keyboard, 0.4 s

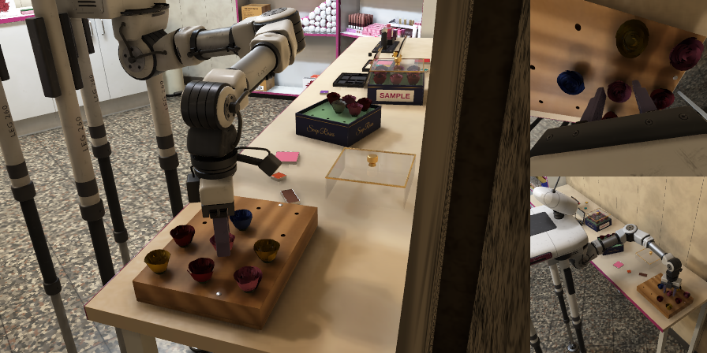R -94 443 678, -1 100 0, 8 0 -100, 48. Base. Camera 510, -3 44 90, 100 6 0

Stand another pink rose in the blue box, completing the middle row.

> w1 x6
